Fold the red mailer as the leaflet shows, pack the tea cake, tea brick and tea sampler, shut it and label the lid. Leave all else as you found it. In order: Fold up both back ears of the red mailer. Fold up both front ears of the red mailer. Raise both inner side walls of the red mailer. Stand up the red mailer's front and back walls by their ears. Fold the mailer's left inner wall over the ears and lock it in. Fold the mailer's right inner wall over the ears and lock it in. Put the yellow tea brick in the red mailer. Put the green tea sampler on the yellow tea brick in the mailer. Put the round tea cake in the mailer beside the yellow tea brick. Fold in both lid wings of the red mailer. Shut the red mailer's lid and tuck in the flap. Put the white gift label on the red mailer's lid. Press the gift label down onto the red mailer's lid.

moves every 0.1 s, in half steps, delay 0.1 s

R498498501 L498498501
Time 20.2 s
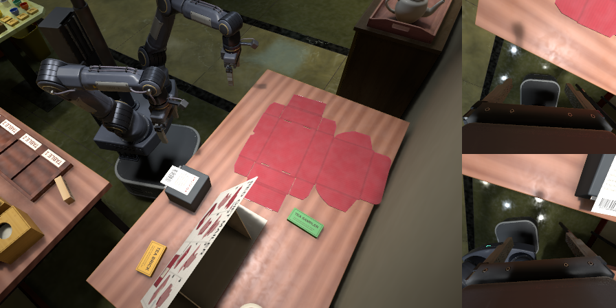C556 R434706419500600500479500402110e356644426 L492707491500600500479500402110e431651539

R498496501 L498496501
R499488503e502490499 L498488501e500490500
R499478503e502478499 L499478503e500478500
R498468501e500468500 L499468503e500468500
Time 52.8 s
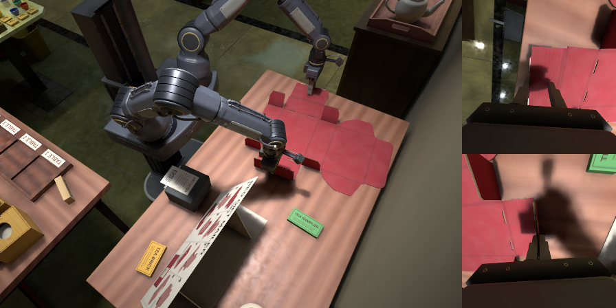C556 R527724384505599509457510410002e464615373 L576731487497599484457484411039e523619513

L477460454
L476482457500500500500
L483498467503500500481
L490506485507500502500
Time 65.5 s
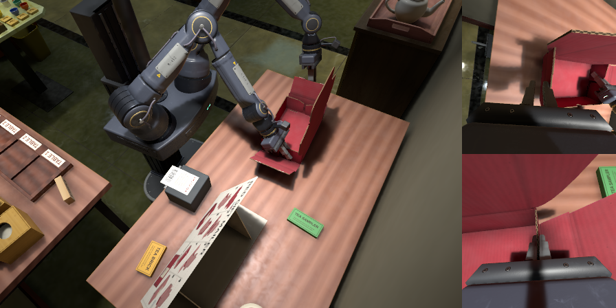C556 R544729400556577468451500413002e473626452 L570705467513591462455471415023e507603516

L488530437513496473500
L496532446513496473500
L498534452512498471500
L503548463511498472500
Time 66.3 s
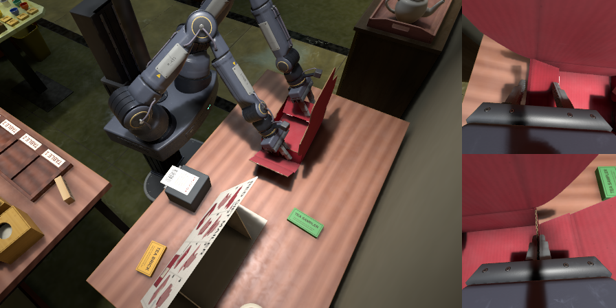C556 R544729400556577468450500413002e472626452 L569721448546585475453499412056e507604483

L519522528503500503500
L511508522
hold
hold
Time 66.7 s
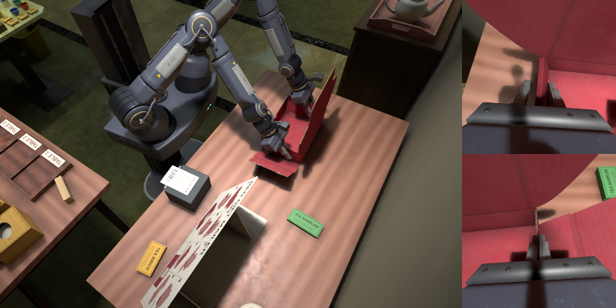C556 R544729400556577468451500413002e472626453 L573727452546585475453500412036e513609484

L500498500501500502472
hold
hold
hold
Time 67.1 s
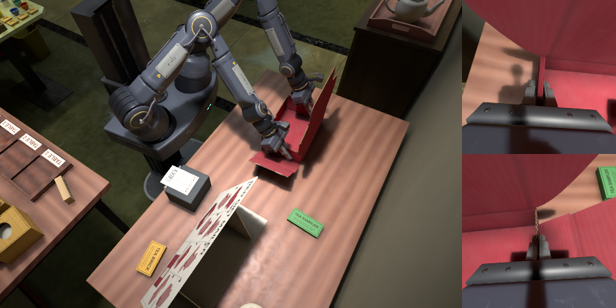C556 R544729400556577468451500413002e472626453 L572728452545586475453500412011e513609485

hold
hold
L501508502
L500516500
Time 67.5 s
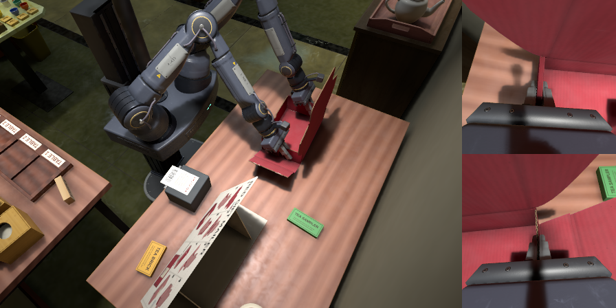C556 R544729400556577469451500413002e472626452 L572728452545586475452500412010e513609485

L499524498
L499532498
L497530500
L497528500501498502491
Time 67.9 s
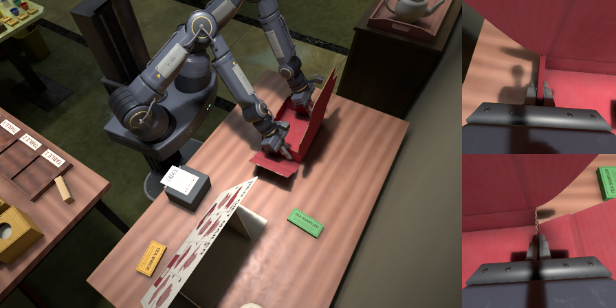C556 R544729400556577468451500413002e472626452 L573730452546585475453500412009e514610483

hold
L497526500
hold
L497526500
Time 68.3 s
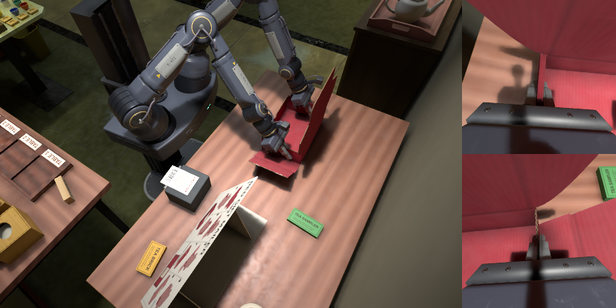C556 R544729400556577468451500413002e472626452 L573730452546585476453500412009e514611483

L497536500
L497546500500500500510
L497548500
hold
hold
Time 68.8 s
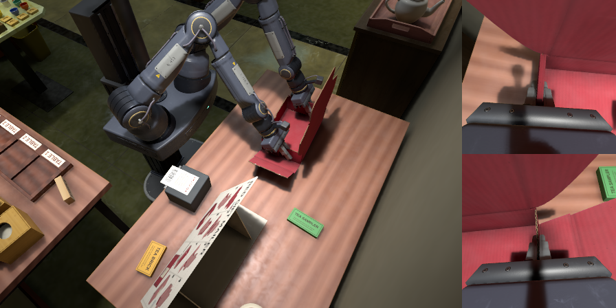C556 R544729400556577468451500413002e473626452 L573730452546585475453500412009e515611483

R500518503500500500500
hold
hold
hold
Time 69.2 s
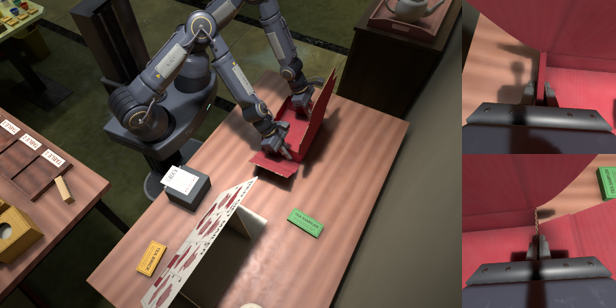C556 R544729400556577468451500413002e473626452 L572732452543587477453500412019e515612483

L502528499496498493481
L503520500
L503520500
hold
hold
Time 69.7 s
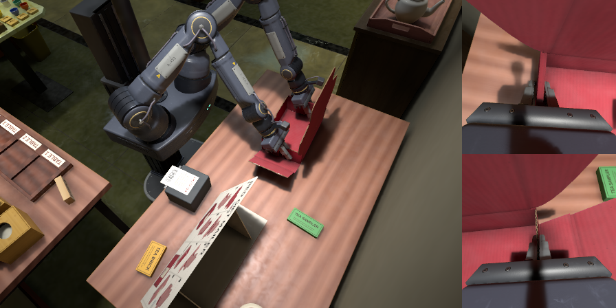C556 R544729400556577468451500413002e472626452 L572731452543587477453500412018e515611483

L501524502498498494508
L500532500
L500542500
L500544500
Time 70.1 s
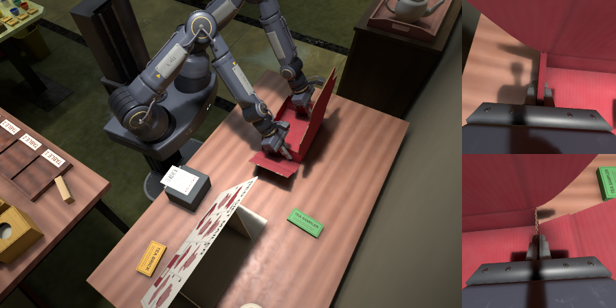C556 R544729400556577468451500413002e472626452 L572731453543587476453500412009e515611484

hold
hold
R498516501 L501538502
R498508501 L502526499
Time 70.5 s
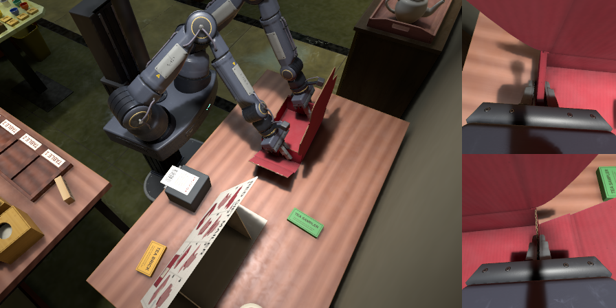C556 R544729400556577468451500413002e473626452 L572732453542588477453500412018e515612483

R498498501500500500510 L502516499
R498496501500500500507 L502514499
hold
hold
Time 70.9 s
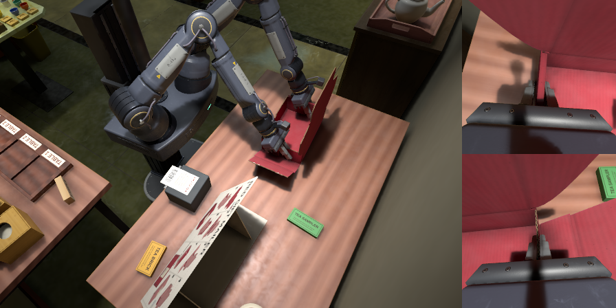C556 R544729400555577468451500413010e472625451 L572732453543587477453499412018e515611484

R497494503 L500516500498500494500
R479470513
R457442524
R444428530
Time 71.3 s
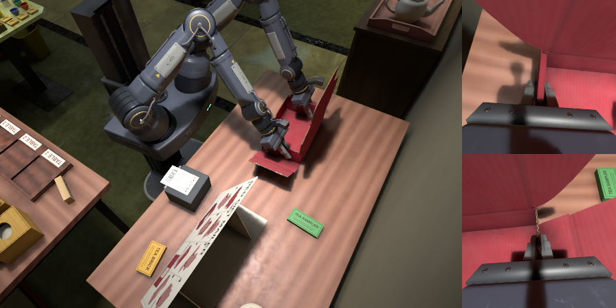C556 R543726401556577468451500413008e470622452 L572732452543587477453500412018e515611483

R446428526501500502504
R456434501507500508500
R467436473512500514500
R468438451514498517500
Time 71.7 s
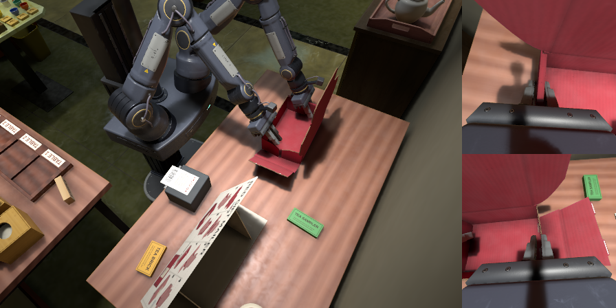C556 R532711406554578470451501413012e456604444 L572731452544587476453500412018e515611483

R466442439516498518500
R463458429516498518500
R462480422516498518500
R461498420516498518500
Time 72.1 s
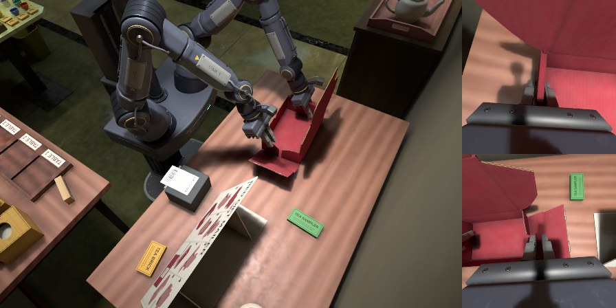C556 R525700393544587480452504413012e445591402 L572731452544587476453500412018e515611483

R461506418516498518500
R470526428516498518500
R481552445514498520500
R496574464514498520500
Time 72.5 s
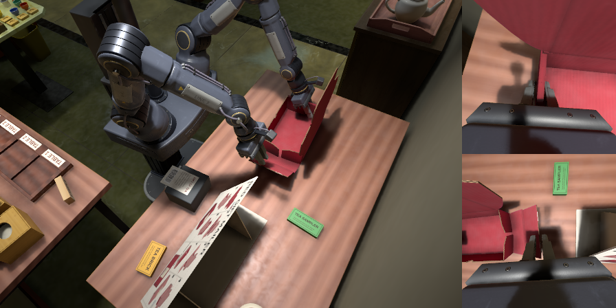C556 R517701377532594491452508413012e440594382 L572731452544587476453500412018e515611484

R505582485516498518500
R520544523520500504500
R535490559525500486500
R537468571527502477500
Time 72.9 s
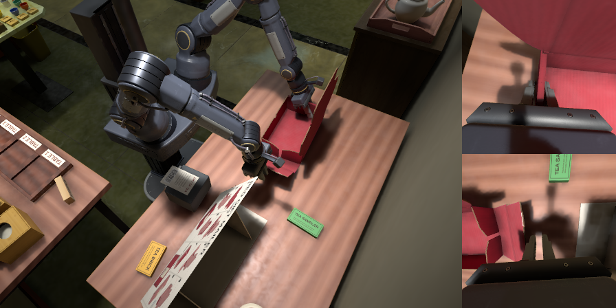C556 R519715374522597504452514414012e449603372 L572732452544587476453500412018e515611484

R534476564527502477518
R537476558511504482500
R541474560491504489536
R546482563479504494500
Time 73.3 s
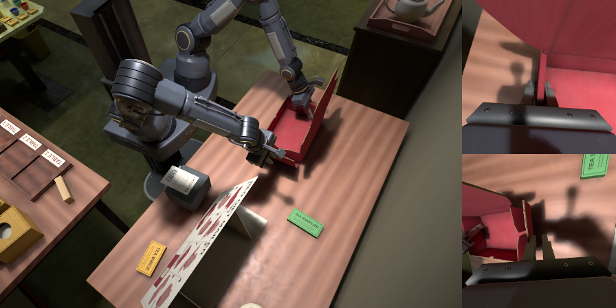C556 R526709387537591518454535418012e446603370 L572731452544587477453500412018e515611484

R550502558475504495536
R546516545472506495500
R544518539471504494500
R537520534469504492500
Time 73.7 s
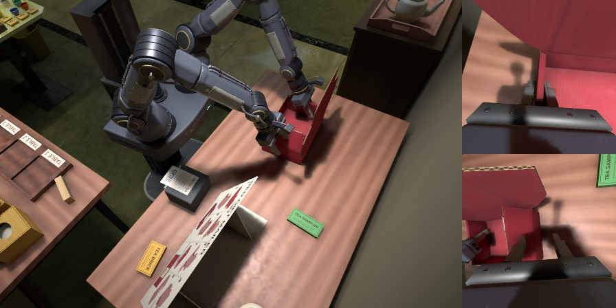C556 R534707398540592505453525415055e456600390 L572731452544587476453500412018e515611484

R536532530468504493500
R533544519471502494500
R526554506475500495500
R520562496481500493500
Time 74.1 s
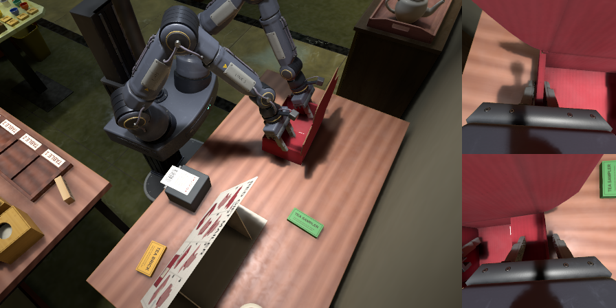C556 R543714405544588482451506413056e466604416 L572731452544587476453500412018e515611483

R514560488489500494480
R502546477
R487528466501502502500
R485510473501500504500
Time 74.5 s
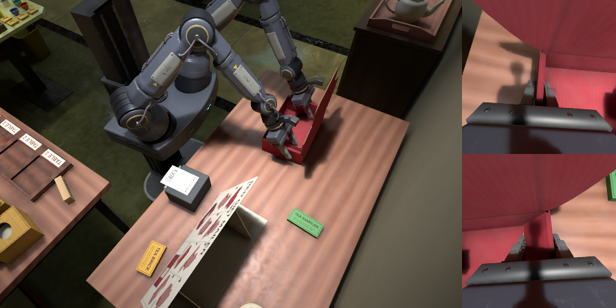C556 R546726403547585474452500412056e473614430 L572731452544587477453500412018e515611483

R491502487501500504500
hold
hold
hold
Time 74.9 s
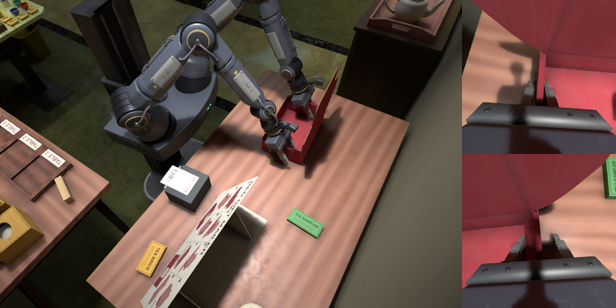C556 R544728400545586475452500413056e474613426 L572731452544587477453500412018e515611483

R497500500500500500460
R497500500500500500469
hold
hold
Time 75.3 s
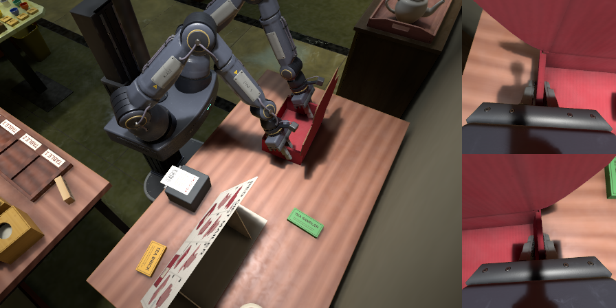C556 R545727400545586476452501412016e474613426 L572731452544587476453500412018e515611483

R499500498
hold
hold
R499510498
R499520498
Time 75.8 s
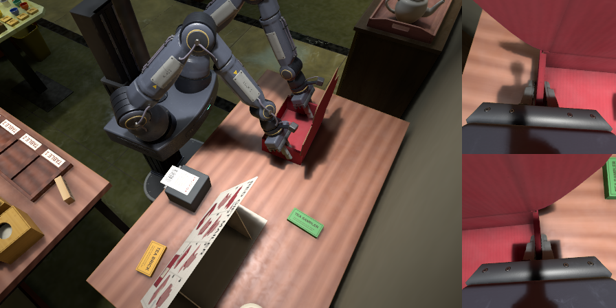C556 R544727400545586476452500412009e474613426 L572731452544587477453500412018e515611483

R497528497
R497530497
R499528498
R499526498500502500495
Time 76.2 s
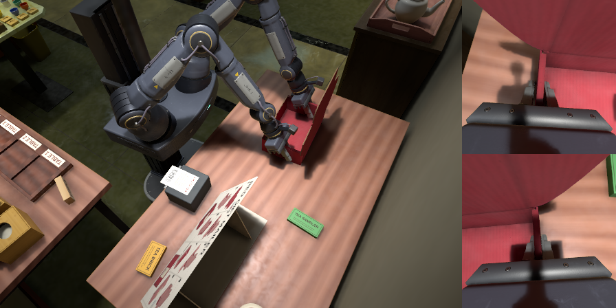C556 R544731400545586476452500412010e476615427 L572731452544587477453500412018e515611483

R497522497500502500495
R497520497499502498495
hold
R499522498
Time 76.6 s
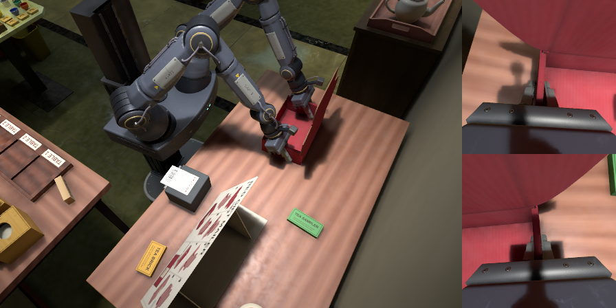C556 R544731400545586476452500412009e476616426 L572731452544587476453500412018e515611483

R499532498
R499540498499502498510
R497542497499502498509
hold
R499540496
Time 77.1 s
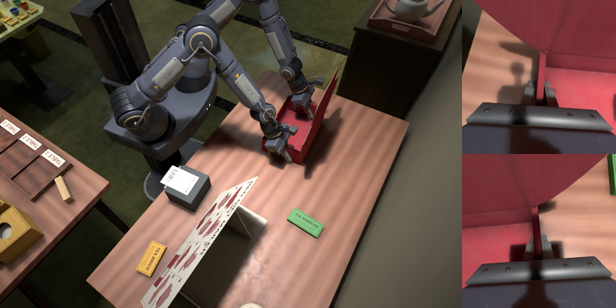C556 R544732400544586476452500412017e477616426 L572731452544587476453500412018e515611483

hold
hold
R497506497495502494506 L497498503499500496506
R493470498 L493474504
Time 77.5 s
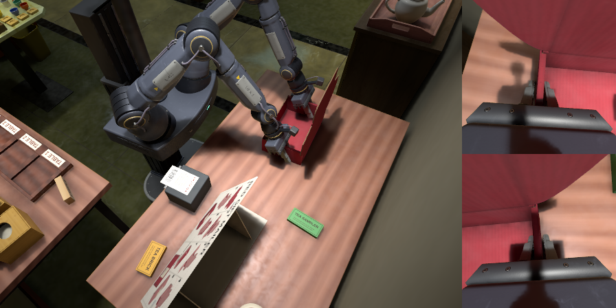C556 R544732400543587477452501412018e477616423 L572731452544587476453500412018e515611483

R481428506 L484438509
R462394511496502493540 L475412514497500497518
R440392507500510497540 L470408523501500502500
R425410496504520499539 L472418532504500507500
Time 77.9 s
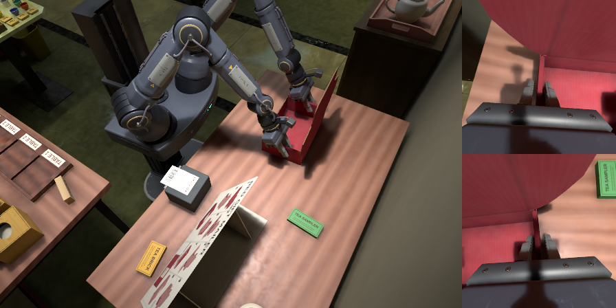C556 R540719401544586475451500413032e467606425 L570721454545586476453500412029e507603487

R411434482506528500500e417442487 L475432551509500516500
R399454471507532502500e422452486 L474444568511500522500
R394472457505532503500 L474456577514502525500
R396486444505532503500 L475464582514502525500
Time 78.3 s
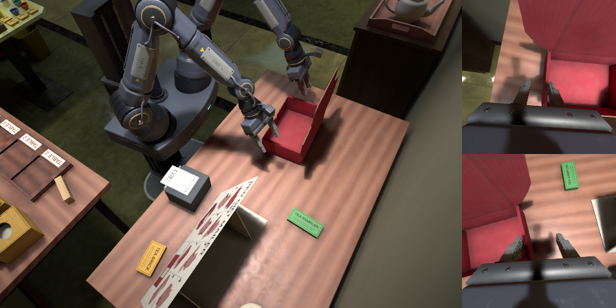C556 R521704397539587471436503424071e448593423 L564705465535592481453500412036e496594500

R402500432508534503500 L475466582514502525500
R406510425508534503500 L476468576512500524500
R411516418507534502500 L484480548510500515500
R413518417505534503500 L494492518
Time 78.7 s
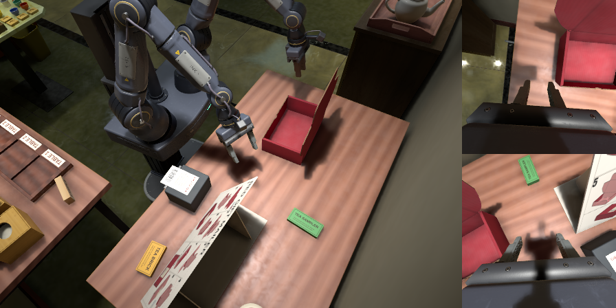C556 R501703384529590467419505442071e438588418 L559698482518598490452499412036e491592510

R413518417507534505500 L498500501501500502500
R417518419507532502500 L499500498
R414518416507532502500
R414518418505532503500
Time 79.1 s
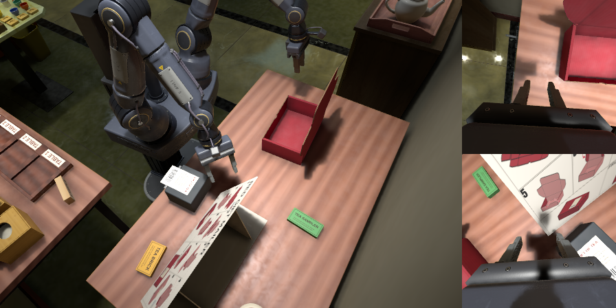C556 R482707366519592466407506464071e436587409 L559697484515599492452500412036e491592510

R413518417505534503500
R414518416505534503500
R417516419507532502500
R415518420507532502500
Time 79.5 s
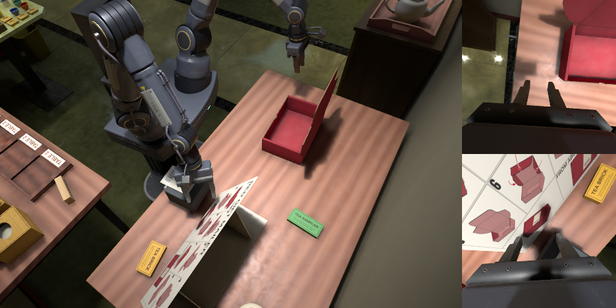C556 R464711348509594467401505488071e433587396 L559697484515599492452500412036e491592510

R413518417505534503500
R414518416505534503500
R415516417505532503500
R414516418507532502500
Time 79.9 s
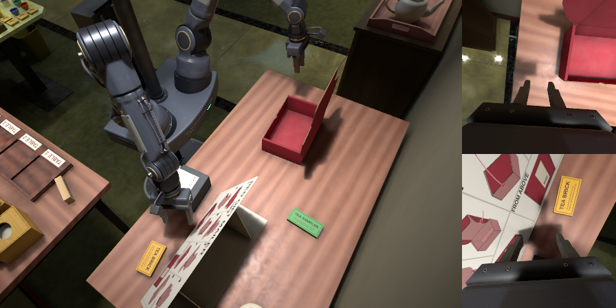C556 R447715330500596471401504512071e429590382 L559697484515599492452500412036e491592510

R414518418507534502500
R418516423505532503500
R447510453504518502500
R480502486501506502500
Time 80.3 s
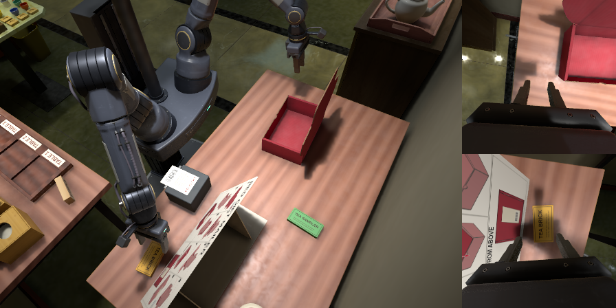C556 R429718312492597477407501536071e425596369 L558697484515599492452500412036e491592510

hold
hold
hold
hold
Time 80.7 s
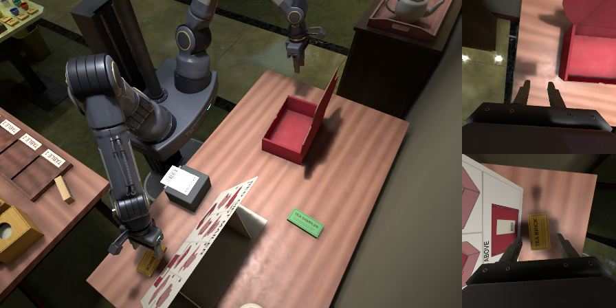C556 R426719310490597478408500538071e425597367 L559697484515599492452500412036e491592510

R500500503
hold
R500500503
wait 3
R496534495
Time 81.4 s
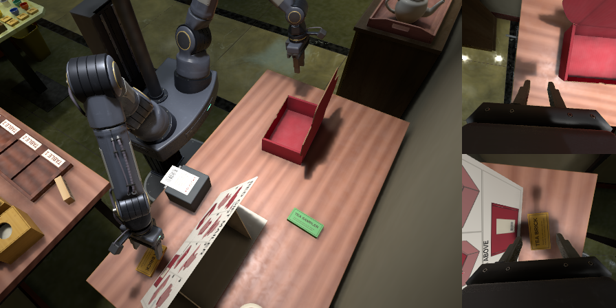C556 R427719311490597478408500538071e425597367 L558697484515599492452500412036e491592510

R494568490
R493568492
R496544498
R498522501
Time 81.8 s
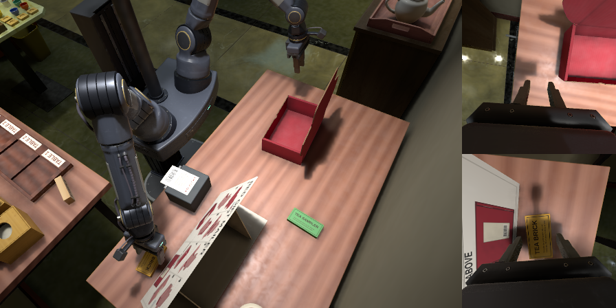C556 R426730309490597478408499538071e430604360 L559697484515599492452500412036e491592510

R498512501499500498481
R500506500
hold
hold
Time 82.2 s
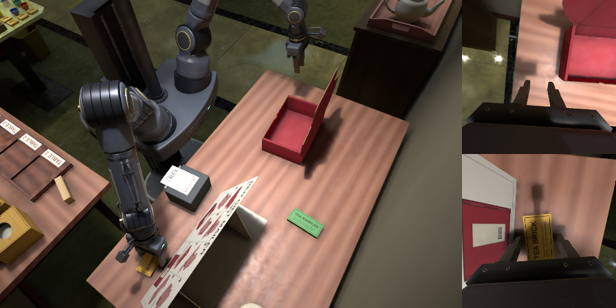C556 R426734309491597477408500538069e430606357 L558697484515599492452500412036e491592510

hold
hold
R500490506
R504454520500496500500
R510416542500490500500
